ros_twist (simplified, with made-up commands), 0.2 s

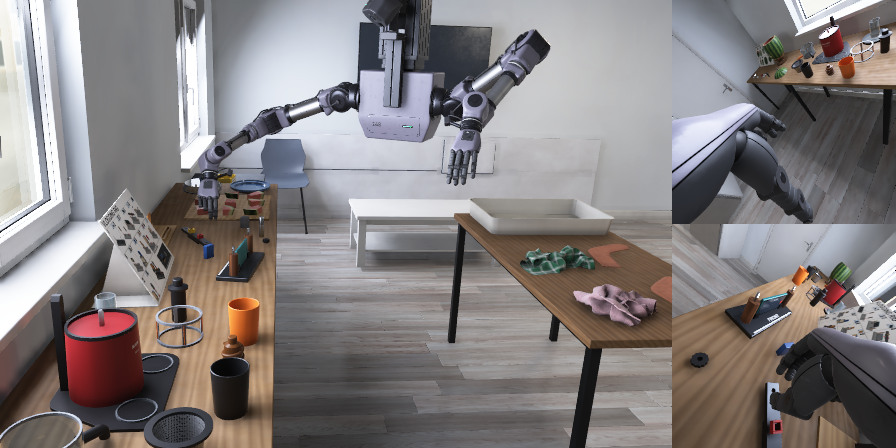R 373 -614 120, -1 0 -100, 84 54 -1, 25, tips 15 26 124, 22 67 126, 5 67 125, -11 40 66, -27 38 59. L 516 347 406, 0 0 -100, -100 0 0, 96, tips 15 12 123, 26 -105 124, 5 -106 125, -16 -106 122, -40 -102 103. Base. Camera 2210 691 743, -88 -38 -28, -40 92 3

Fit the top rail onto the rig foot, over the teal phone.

right_twist: {linear: {x: 0.000, y: 0.000, z: 0.000}, angular: {x: 0.00, y: 0.00, z: 0.00}}
right_gripper: {position: 0.025}
right_thumb: {thumb_x: 0.000, thumb_y: 0.000, thumb_z: 0.000}
right_index: {index_x: 0.000, index_y: 0.000, index_z: 0.000}
right_middle: {middle_x: 0.000, middle_y: 0.000, middle_z: 0.000}
right_ring: {ring_x: 0.000, ring_y: 0.000, ring_z: 0.000}
right_little: {little_x: 0.000, little_y: 0.000, little_z: 0.000}
left_twist: {linear: {x: 0.000, y: 0.000, z: 0.000}, angular: {x: 0.00, y: 0.00, z: 0.00}}
left_gripper: {position: 0.096}
left_thumb: {thumb_x: 0.000, thumb_y: 0.000, thumb_z: 0.000}
left_index: {index_x: 0.000, index_y: 0.000, index_z: 0.000}
left_middle: {middle_x: 0.000, middle_y: 0.000, middle_z: 0.000}
left_ring: {ring_x: 0.000, ring_y: 0.000, ring_z: 0.000}
left_little: {little_x: 0.000, little_y: 0.000, little_z: 0.000}
cmd_vel: {linear: {x: -0.016, y: -0.005}, angular: {z: -0.07}}
